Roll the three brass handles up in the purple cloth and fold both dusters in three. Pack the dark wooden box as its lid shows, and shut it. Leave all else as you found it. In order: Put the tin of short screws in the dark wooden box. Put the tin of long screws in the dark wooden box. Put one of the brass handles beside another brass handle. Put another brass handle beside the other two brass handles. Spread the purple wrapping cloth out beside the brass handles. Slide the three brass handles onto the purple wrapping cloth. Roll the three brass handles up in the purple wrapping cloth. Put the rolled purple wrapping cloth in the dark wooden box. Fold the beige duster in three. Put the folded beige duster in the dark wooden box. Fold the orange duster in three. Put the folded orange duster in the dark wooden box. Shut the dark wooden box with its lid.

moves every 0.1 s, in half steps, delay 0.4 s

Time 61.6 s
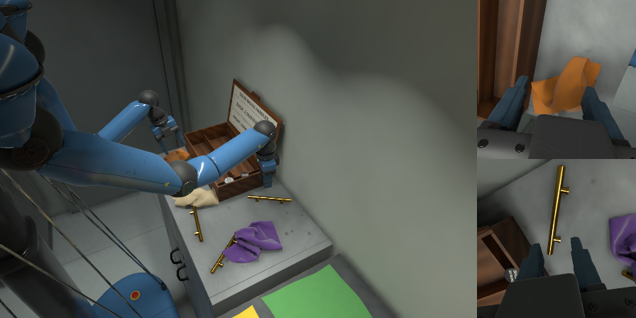C541 R526694444508600505515503401037e461633389 L434691492529596500416525452070e361660441

R509510505502516501500
R502502501
R500498500501500498500
R498500499
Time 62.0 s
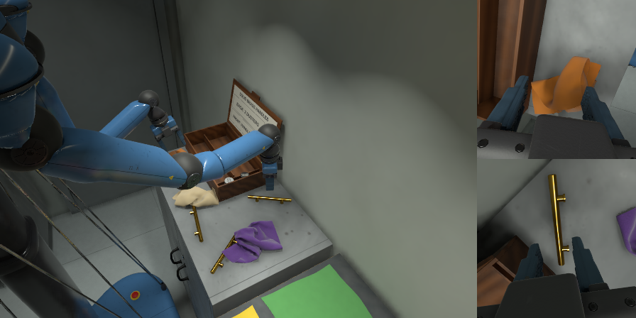C541 R530698446508600505492505400034e465628391 L434691492529596500416525452070e361660441

R498498499500500500500
hold
R500500500
hold
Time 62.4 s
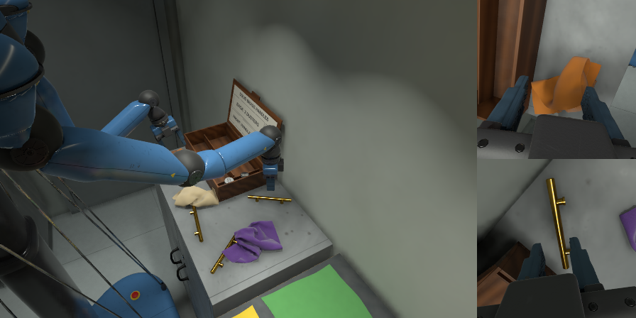C541 R530699446509599505490506401034e465628391 L434691492529596500416525452070e361660441

hold
hold
R500504500 L500498500
R500514500e500514500 Le505514504
